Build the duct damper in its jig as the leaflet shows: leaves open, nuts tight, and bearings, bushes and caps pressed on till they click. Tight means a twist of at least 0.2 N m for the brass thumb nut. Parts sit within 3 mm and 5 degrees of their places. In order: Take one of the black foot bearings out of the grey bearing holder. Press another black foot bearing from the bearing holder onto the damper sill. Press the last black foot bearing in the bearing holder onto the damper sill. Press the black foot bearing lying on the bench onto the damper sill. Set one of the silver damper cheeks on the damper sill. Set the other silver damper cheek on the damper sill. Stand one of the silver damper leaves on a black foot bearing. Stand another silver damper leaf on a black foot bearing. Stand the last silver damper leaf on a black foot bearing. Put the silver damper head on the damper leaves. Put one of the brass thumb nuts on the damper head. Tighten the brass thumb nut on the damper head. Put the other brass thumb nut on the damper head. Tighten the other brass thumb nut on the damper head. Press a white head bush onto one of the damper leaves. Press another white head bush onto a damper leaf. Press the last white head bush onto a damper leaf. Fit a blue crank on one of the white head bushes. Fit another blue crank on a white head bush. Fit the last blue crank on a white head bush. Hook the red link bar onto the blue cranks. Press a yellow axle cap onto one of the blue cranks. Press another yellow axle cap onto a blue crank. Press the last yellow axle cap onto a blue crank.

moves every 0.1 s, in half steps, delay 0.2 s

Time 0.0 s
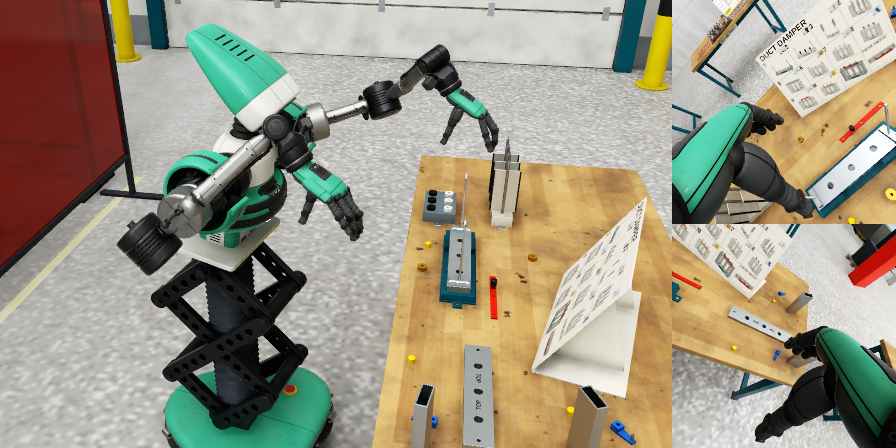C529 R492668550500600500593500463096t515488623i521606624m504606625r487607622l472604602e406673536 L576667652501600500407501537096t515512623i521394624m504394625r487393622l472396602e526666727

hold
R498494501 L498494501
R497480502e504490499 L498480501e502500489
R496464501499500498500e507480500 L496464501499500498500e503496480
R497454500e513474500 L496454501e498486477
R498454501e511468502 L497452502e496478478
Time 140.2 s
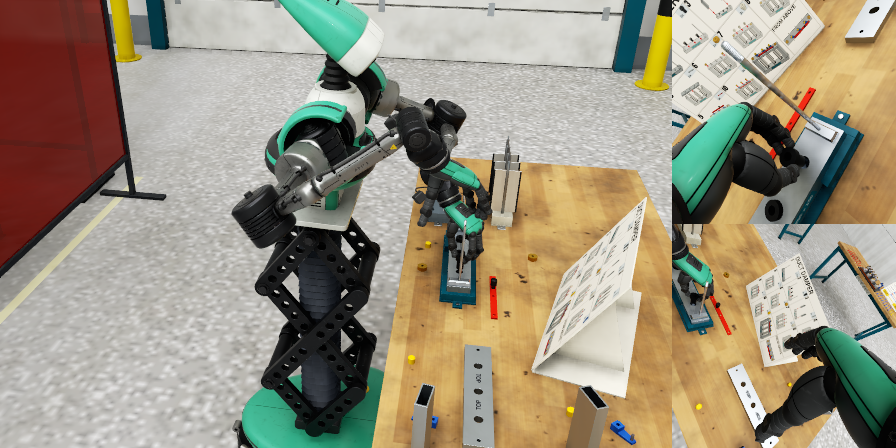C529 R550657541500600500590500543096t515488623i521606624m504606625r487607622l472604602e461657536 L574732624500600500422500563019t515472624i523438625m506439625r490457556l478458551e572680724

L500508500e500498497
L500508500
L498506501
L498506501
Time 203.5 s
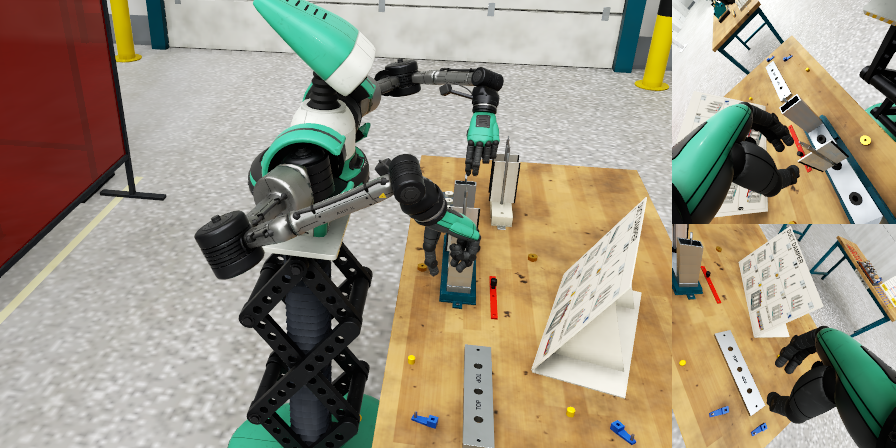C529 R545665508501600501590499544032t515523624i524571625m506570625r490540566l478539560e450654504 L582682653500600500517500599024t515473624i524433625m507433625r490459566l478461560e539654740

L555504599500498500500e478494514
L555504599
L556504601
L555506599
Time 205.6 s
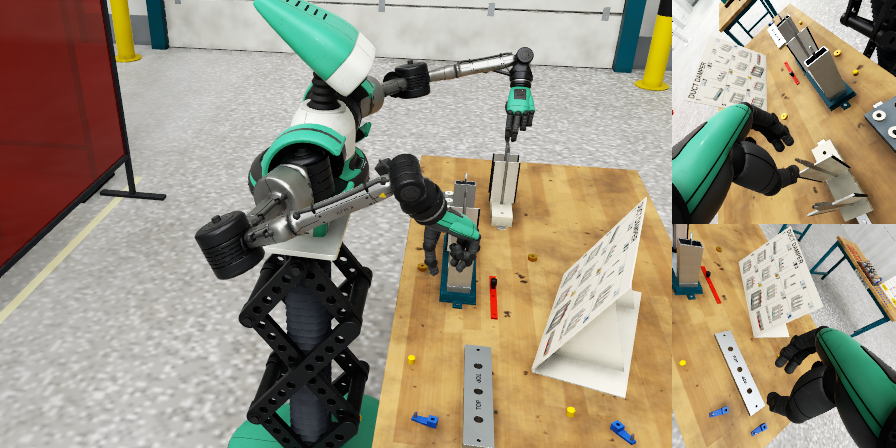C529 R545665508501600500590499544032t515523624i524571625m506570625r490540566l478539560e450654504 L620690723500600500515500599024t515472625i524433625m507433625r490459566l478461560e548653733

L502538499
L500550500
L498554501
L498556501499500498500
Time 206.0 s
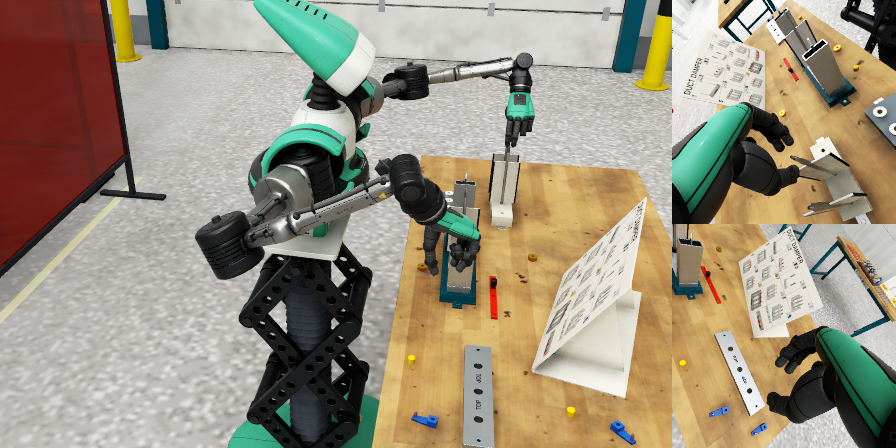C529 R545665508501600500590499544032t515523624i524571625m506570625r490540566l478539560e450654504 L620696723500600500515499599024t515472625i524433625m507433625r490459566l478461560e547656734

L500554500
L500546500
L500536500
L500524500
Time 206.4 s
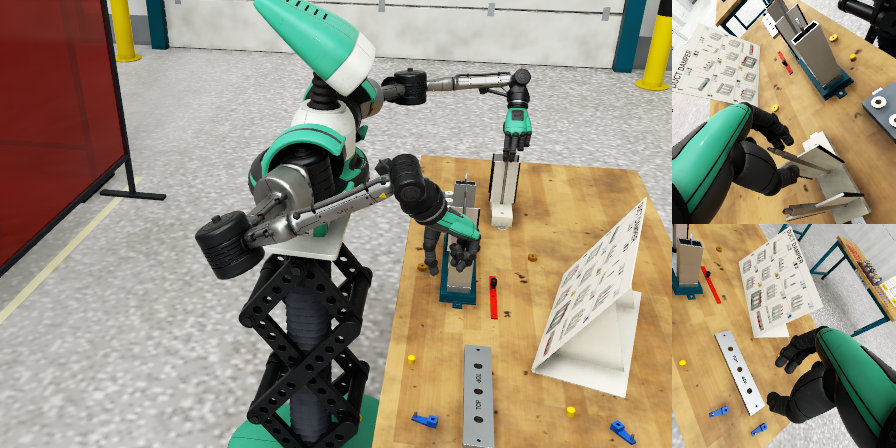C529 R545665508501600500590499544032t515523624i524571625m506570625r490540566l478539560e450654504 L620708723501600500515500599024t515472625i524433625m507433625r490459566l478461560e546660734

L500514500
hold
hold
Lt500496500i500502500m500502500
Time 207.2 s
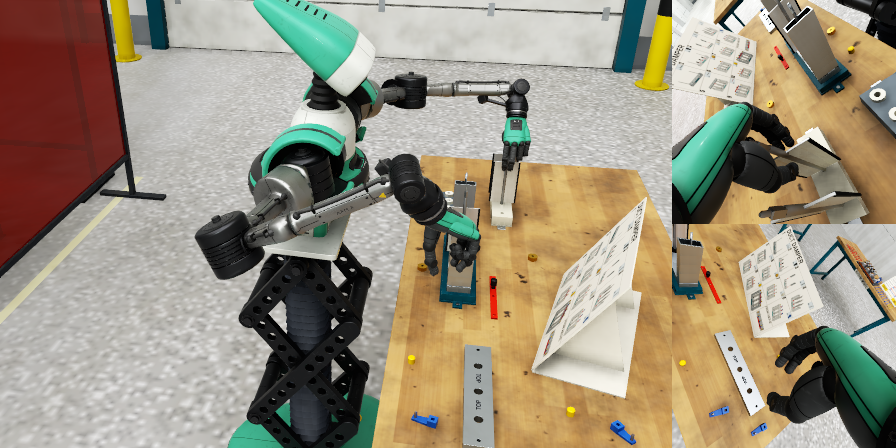C529 R545665508501600500590499544032t515523624i524571625m506570625r490540566l478539560e450654504 L620713723501600500515500599016t515467625i524437625m507437625r490459566l478461560e546662734

Lt500495500i500504500m500504500
Lt500495500i500504500m500505500
Lt500495500i500504500m500505500
Li500504500m500505500
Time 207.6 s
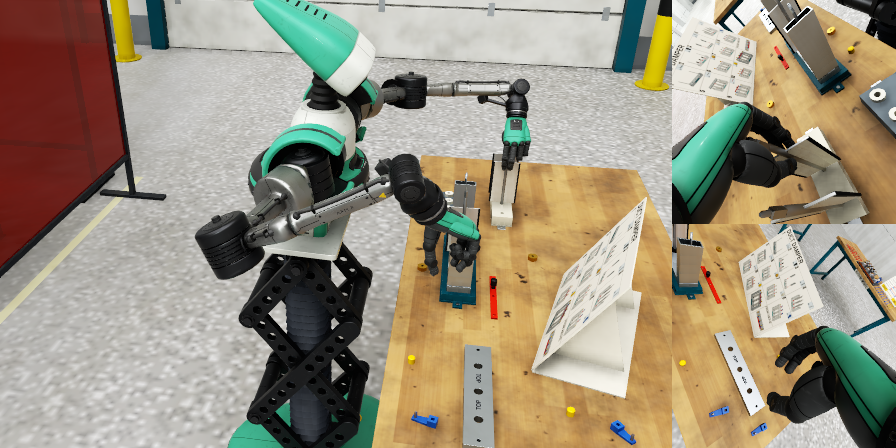C529 R545665508501600500590499544032t515523624i524571625m506570625r490540566l478539560e450654504 L620713723501600500515500599005t515462625i524442625m507442625r490459566l478461560e546661734

Lt500498499i500501500m499501500
Lt501492497i499501499m499502498l501499499
Lt501488496i499503499m499503498r500500497l501500497
Lt501490497m500504498l501500497
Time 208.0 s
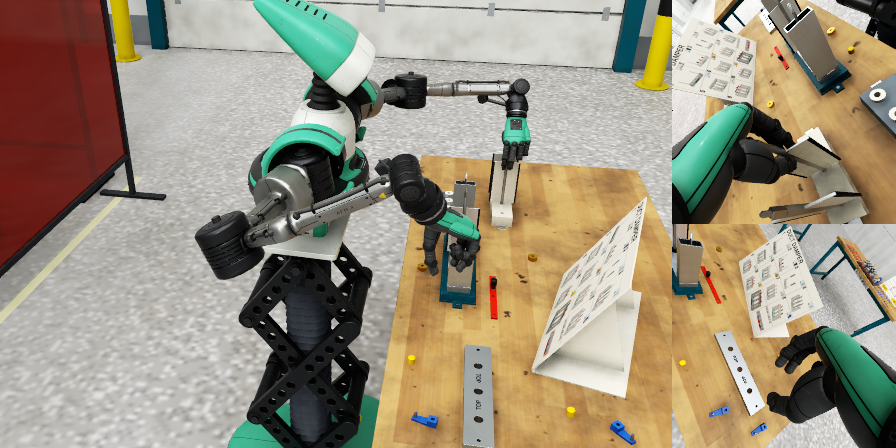C529 R545665508501600500590499544032t515523624i524571625m506570625r490540566l478539560e450654504 L620713723501600500515500599003t515461625i524443625m506443626r490459566l479461559e546661734

Lr500500497
Li499505498r500500497l501500497
hold
Li499504498r500500497l500500498
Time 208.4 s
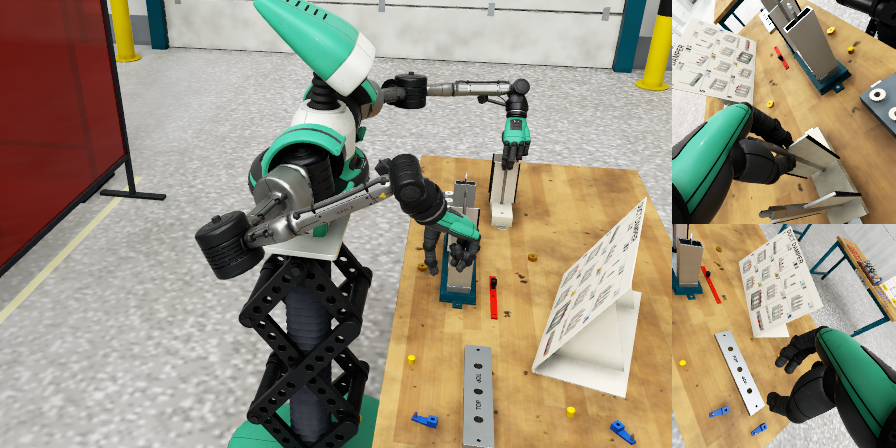C529 R545665508501600500590499544032t515523624i524571625m506570625r490540566l478539560e450654504 L620713723501600500515500599002t515460625i524443626m507443625r490460562l479461556e546661734

Lr500499497l500499498
hold
hold
Lr500499498l500499499
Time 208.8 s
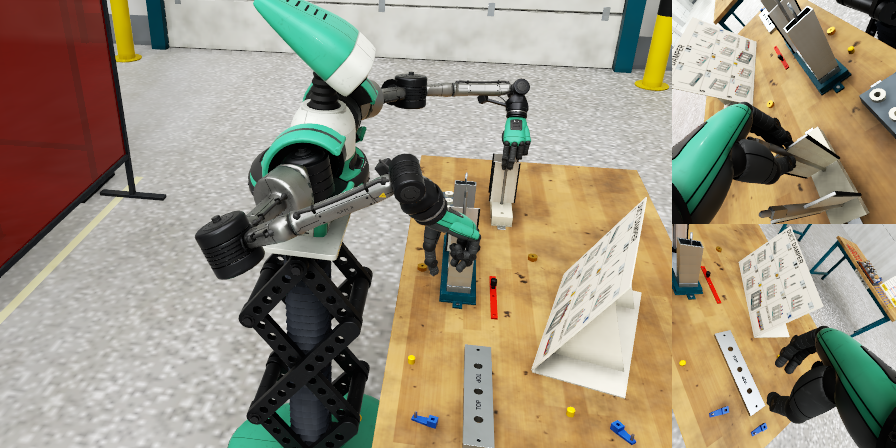C529 R545665508501600500590499544032t515523624i524571625m506570625r490540566l478539560e450654504 L620713723501600500515500599002t515460625i523443625m507443625r490459558l479460553e546661734

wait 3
L500490500
L500482500
L500466500
L499452498
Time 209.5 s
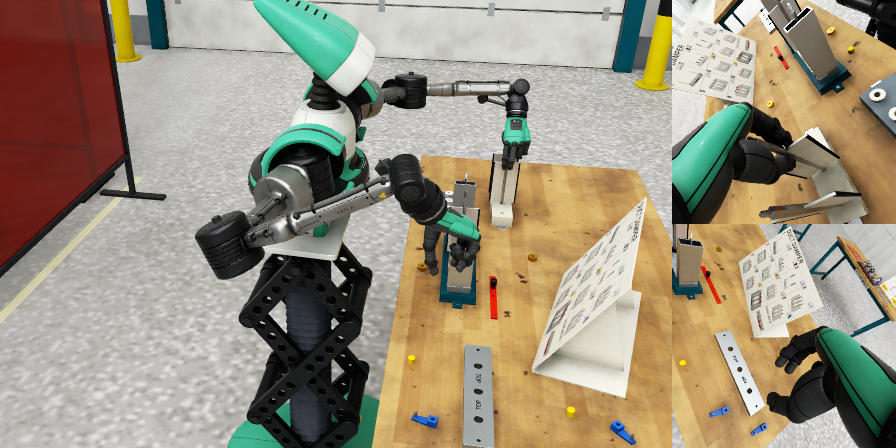C529 R545665508501600500590499544032t515523624i524571625m506570625r490540566l478539560e450654504 L620712723501600500515500599002t515460625i523442625m507443625r490458557l478459552e546661734

L495434494e498474507
L493422488e496470508
L487416472e491472512
L482414459
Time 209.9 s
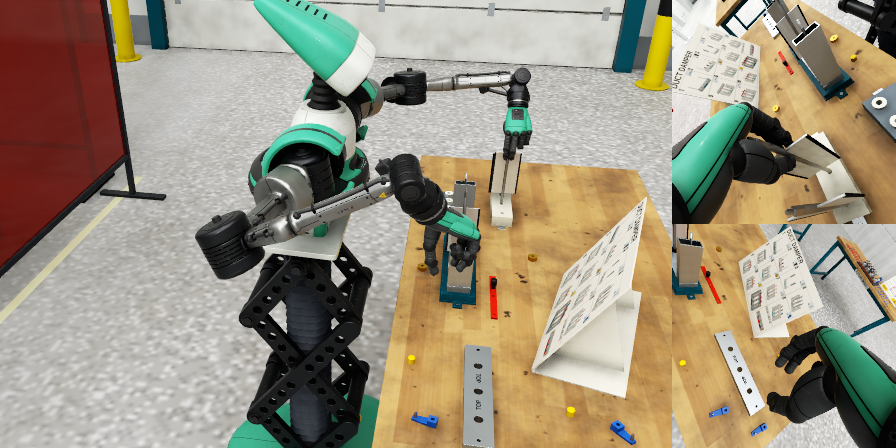C529 R545665508501600500590499544032t515523624i524571625m506570625r490540566l478539560e450654504 L620701722501600500515500599002t515460625i523442625m507443625r490458557l478459552e545656735

L475410446498502501500
L469408436
L467408432
L465408431
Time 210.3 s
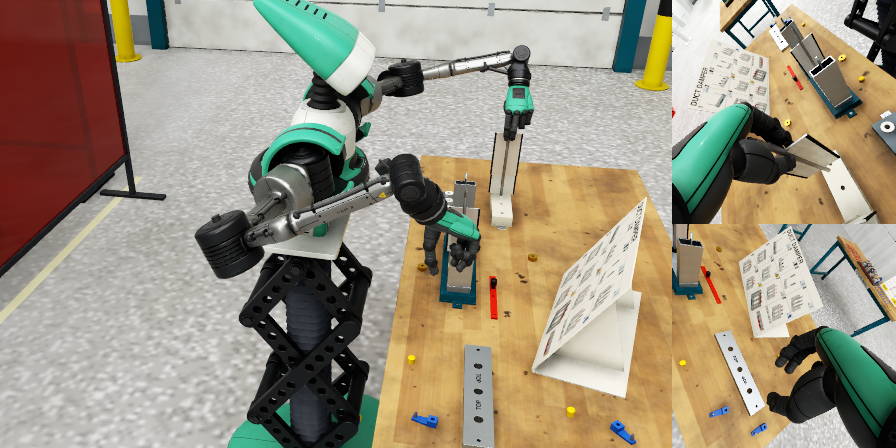C529 R545665508501600500590499544032t515523624i524571625m506570625r490540566l478539560e450654504 L616682713501600500516500599002t515460625i523442625m507443625r490458557l478459552e542652738

L467408430498502501500
L467408430e511474492
L467412430e512470486
L466420428500502500500
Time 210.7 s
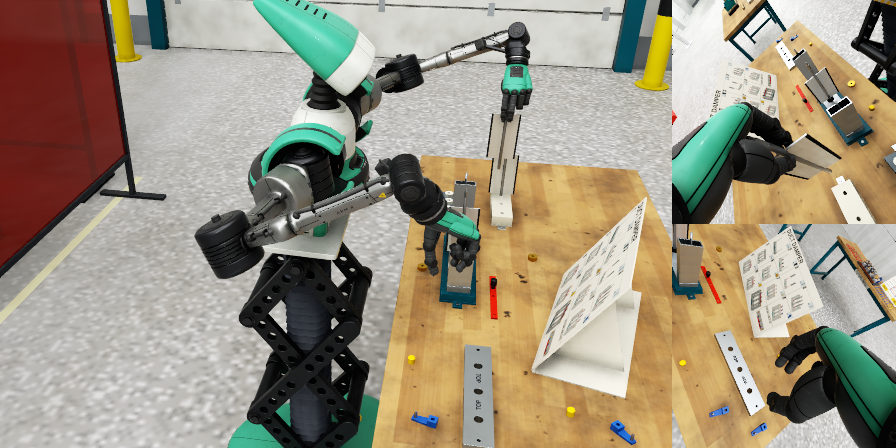C529 R545665508501600500590499544032t515523624i524571625m506570625r490540566l478539560e450654504 L608663698501600499516500599002t515460625i523442625m507443625r490458557l478459552e543648737

L461436422
L458452414498502501500
L455470406t500492498r500499500l500499500
L451486399e512492489
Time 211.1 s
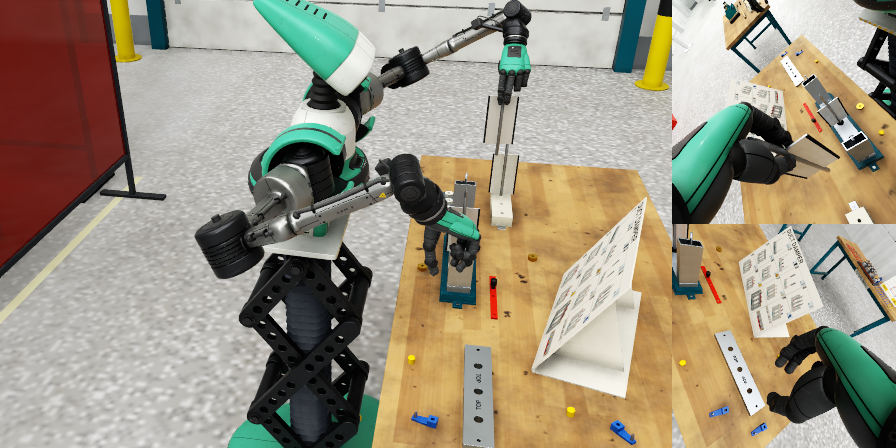C529 R545665508501600500590499544032t515523624i524571625m506570625r490540566l478539560e450654504 L601647682501600500517500599002t515460625i523442625m507443625r490458557l478459552e546643734

Re502502499 L449494396498502501500e510492487
L449498393e519488478
L448502391e526492471
L449498393
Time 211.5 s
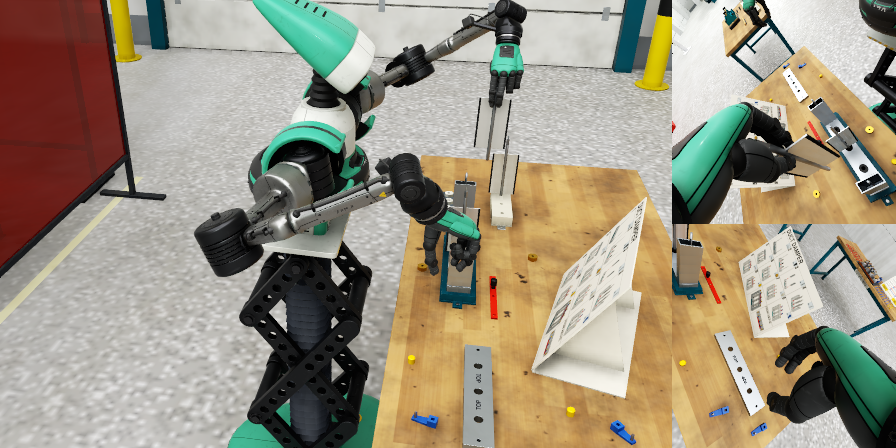C529 R545665508501600500590499544032t515523624i524571625m506570625r490540566l478539560e450654504 L590644660501600499518500598002t514460625i523442625m507443625r490457557l478458552e549641731

L450504397
L452512403497502500500
L461530419
L471552439e512508486
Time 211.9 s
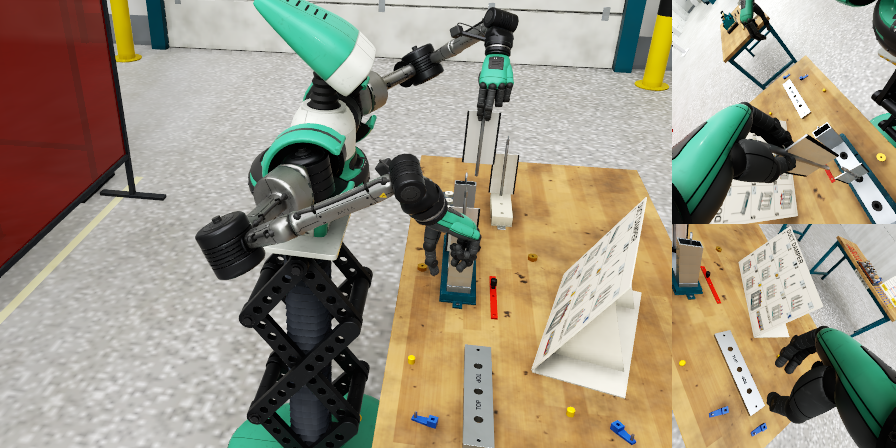C529 R545665508501600500590499544032t515523624i524571625m506570625r490540566l478539560e450654504 L580645637500600499519501598002t514460625i523442625m507443625r490457557l478458552e556639723

L484578465e501520504
L494598485498502501500
L499614496
L500618500
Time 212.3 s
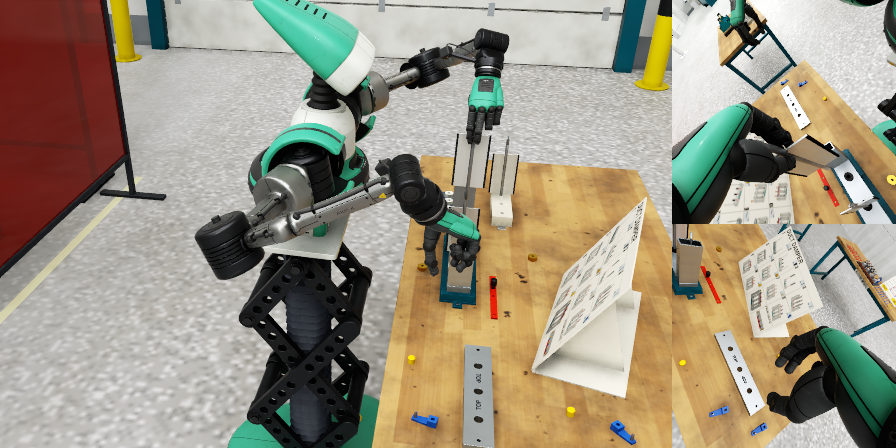C529 R545665507501600501590499544032t515523624i524571625m506570625r490540566l478539560e450654504 L574658625500600499520501598002t514460625i523442625m507443625r490457557l478458552e557644722

L500616503497500500500e484544525
L498610501e486536518
L498592501499502498500
L498574501
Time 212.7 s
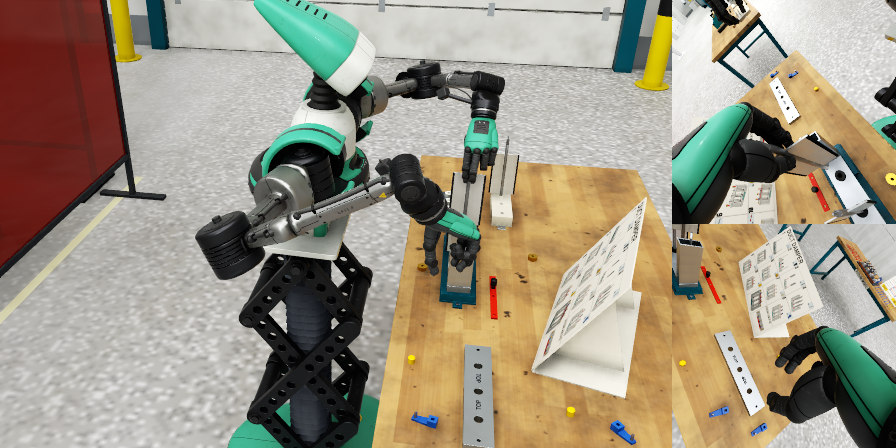C529 R545665508501600500590499544032t515523624i524571625m506570625r490540566l478539560e450654504 L574683625500600498521502598002t514460625i523442625m507443625r490457557l478458552e554653726

L500548500
L500528500
L500512500
hold
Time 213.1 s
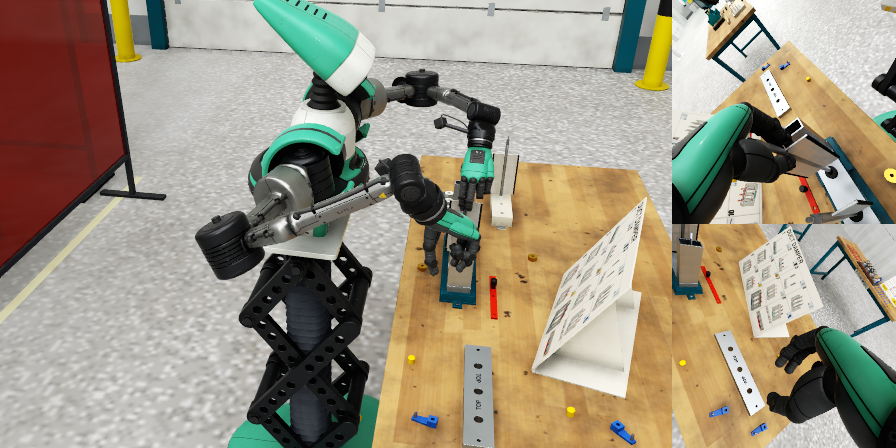C529 R545665508501600500590499544032t515523624i524571625m506570625r490540566l478539560e450654504 L574697625500600498522502598002t514460625i523442625m507443625r490457557l478458552e554658727

hold
hold
hold
L501500502
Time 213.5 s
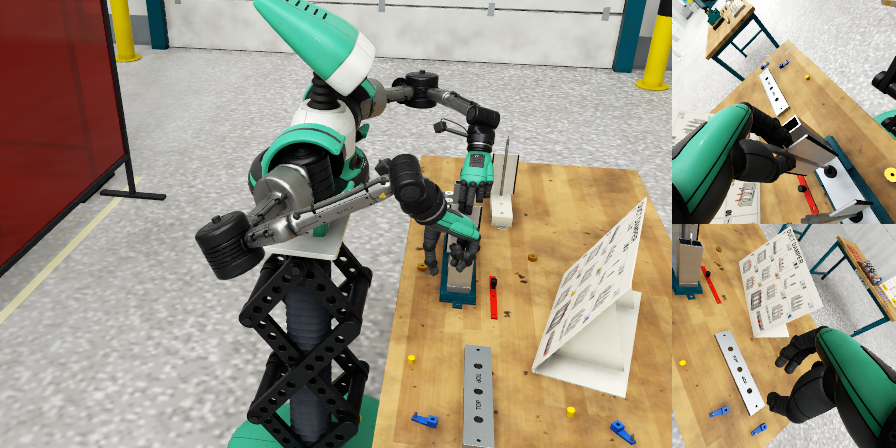C529 R545665508501600500590499544032t515523624i524571625m506570625r490540566l478539560e450654504 L574698625500600498522502598002t514460625i523442625m507443625r490457557l478458552e553658727

hold
L502504503
L504506505
L504508505500498500500
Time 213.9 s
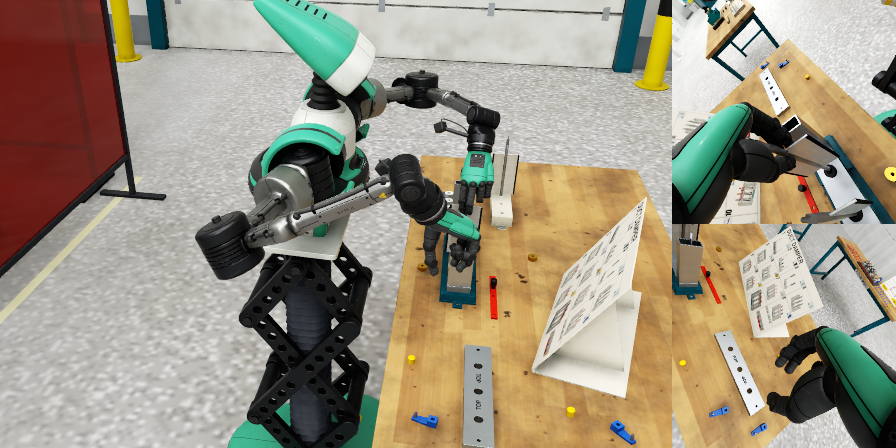C529 R545665508501600500590499544032t515523624i524571625m506570625r490540566l478539560e450654504 L575699625500600498521502598002t514460625i523442625m507443625r490457557l478458552e553658727

L502508503
L500506503
L498504501
L500504500
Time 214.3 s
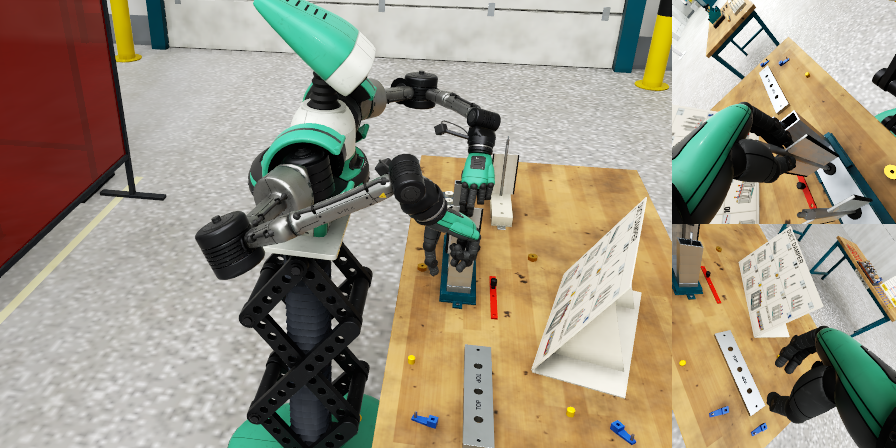C529 R545665508501600500590499544032t515523624i524571625m506570625r490540566l478539560e450654504 L575701626500600498521502598002t514460625i523442625m507443625r490457557l478458552e553659728

L500504500
L500506500
L499508498
L499508498
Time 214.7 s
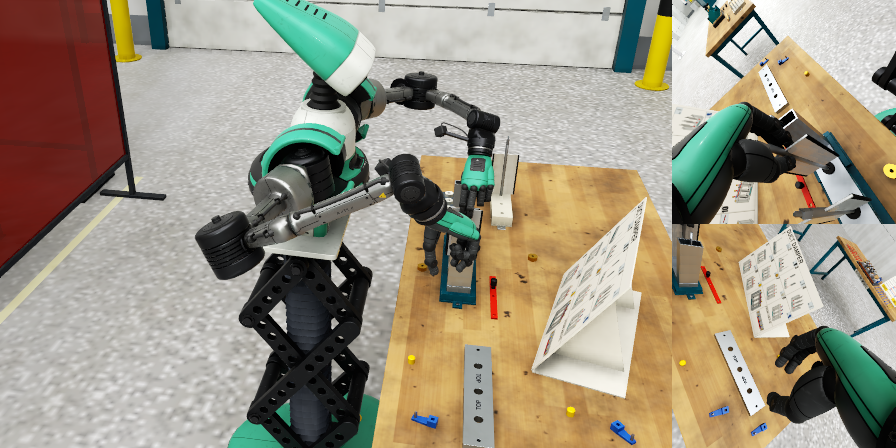C529 R545665508501600500590499544032t515523624i524571625m506570625r490540566l478539560e450654504 L575702626500600498521502598002t514460625i523442625m507443625r490457557l478458552e553660728

L498508497
L498510497
L497510500
L497510500
